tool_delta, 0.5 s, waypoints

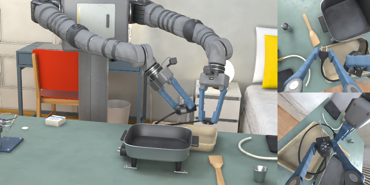R 186 497 1585, 67 72 -16, 45 -58 -68, 54. L 263 512 1510, -15 91 -39, -79 13 60, 33. Camera 633, 1 27 96, 100 -3 0

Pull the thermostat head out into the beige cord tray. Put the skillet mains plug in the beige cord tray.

R479451537500499502490 L471524553500500499467
